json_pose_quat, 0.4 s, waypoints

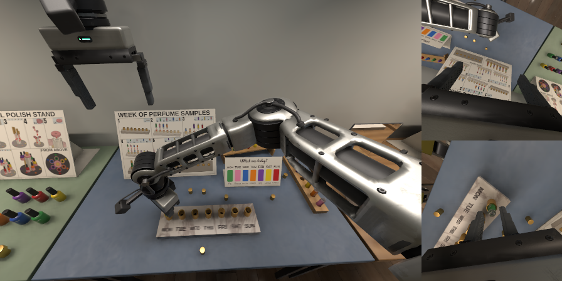R 350 97 84, 0 0 -100, 72 69 0, 32. L 432 131 423, 0 0 -100, 0 100 0, 110. Base. Camera 124 -13 549, 76 -12 -64, -16 -99 0
{"right": {"position": [0.350, 0.097, 0.084], "rotation": [0.001, 0.393, 0.919, 0.002], "gripper": 0.032}, "left": {"position": [0.432, 0.131, 0.423], "rotation": [0.000, 0.000, -1.000, 0.000], "gripper": 0.110}, "base": [0.000, 0.000, 0.000]}

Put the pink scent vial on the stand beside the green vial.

{"right": {"position": [0.341, 0.038, 0.114], "rotation": [0.003, 0.393, 0.920, 0.000]}, "left": {"position": [0.432, 0.130, 0.422]}}
